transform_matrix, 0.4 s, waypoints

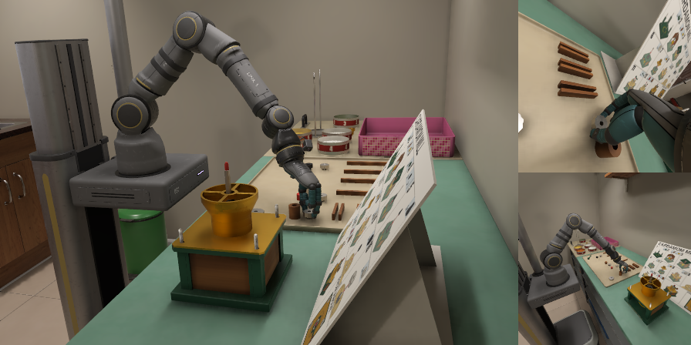R 537 -110 822, 0 0 -100, 68 -73 0, 12, tips 13 23 105, 13 59 105, 5 36 62. Base. Camera 707 -1046 1203, -28 92 -29, 96 27 -6
matrix: 0.732 0.681 0.000 0.537 0.681 -0.732 0.004 -0.110 0.003 -0.003 -1.000 0.822; gripper: 0.012; thumb: 0.013 0.023 0.105; index: 0.013 0.059 0.105; middle: 0.005 0.036 0.062
base: 0.000 0.000 0.000

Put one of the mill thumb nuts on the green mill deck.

matrix: 0.727 0.687 0.000 0.537 0.687 -0.727 -0.003 -0.109 -0.002 0.003 -1.000 0.822; gripper: 0.000; thumb: 0.013 0.033 0.102; index: 0.014 0.048 0.102; middle: 0.005 0.036 0.059
